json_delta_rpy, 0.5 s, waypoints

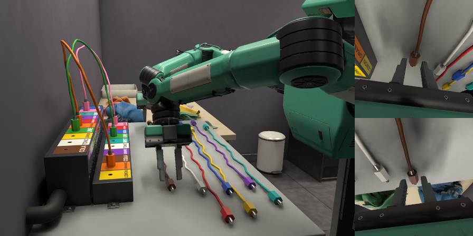R 630 -368 32, 1 -48 -88, 100 3 0, 29. L 628 213 31, 0 48 -88, -100 -1 0, 29. Base. Camera 727 880 335, -16 -96 -23, -99 17 0

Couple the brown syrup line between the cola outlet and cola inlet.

{"right": {"position": {"x": 0.1, "y": 0.5, "z": -13.3}, "rotation": {"roll": 0.0, "pitch": 0.0, "yaw": 0.3}}, "left": {"position": {"x": 0.4, "y": -0.3, "z": -13.4}, "rotation": {"roll": 0.0, "pitch": 0.0, "yaw": 0.4}}}
